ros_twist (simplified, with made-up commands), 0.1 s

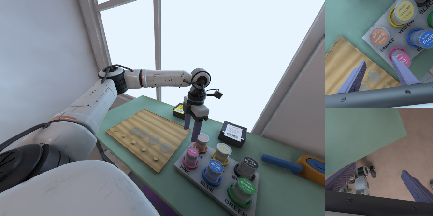R 330 -400 273, 0 0 -100, -42 -91 0, 128. L 485 253 136, 0 0 -100, -51 -86 0, 72. Base. Camera 131 66 501, 58 63 -52, 73 -68 0

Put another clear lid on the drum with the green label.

right_twist: {linear: {x: 0.000, y: 0.000, z: 0.000}, angular: {x: 0.00, y: 0.00, z: 0.00}}
right_gripper: {position: 0.128}
left_twist: {linear: {x: -0.086, y: 0.213, z: 0.000}, angular: {x: 0.00, y: 0.00, z: 0.00}}
left_gripper: {position: 0.072}
cmd_vel: {linear: {x: 0.000, y: 0.000}, angular: {z: 0.00}}
